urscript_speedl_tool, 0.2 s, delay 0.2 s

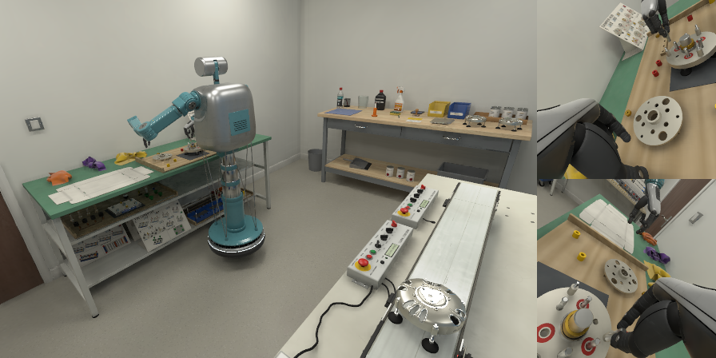R -677 598 2270, 0 100 1, -88 1 -47, 0, tips 15 36 125, 16 56 126, 7 44 67. L -921 573 1998, 0 100 0, 7 0 -100, 25, tips 15 -19 125, 15 -75 125, 6 -44 74. Base. Camera 739, -2 41 91, 100 4 0

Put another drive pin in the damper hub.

speedl(in_tool([0.021, 0.025, 0.045, -0.01, 0.00, -0.04]), a=5) # right
rq_move(254) # right
set_thumb([0.000, 0.000, 0.000]) # right
set_index([0.000, 0.000, 0.000]) # right
set_middle([0.000, 0.000, 0.000]) # right
speedl(in_tool([0.000, 0.000, 0.000, 0.00, 0.00, 0.00]), a=5) # left
rq_move(190) # left
set_thumb([0.000, 0.000, 0.000]) # left
set_index([0.000, 0.000, 0.000]) # left
set_middle([0.000, 0.000, 0.000]) # left
set_base([0.000, 0.000, 0.00])
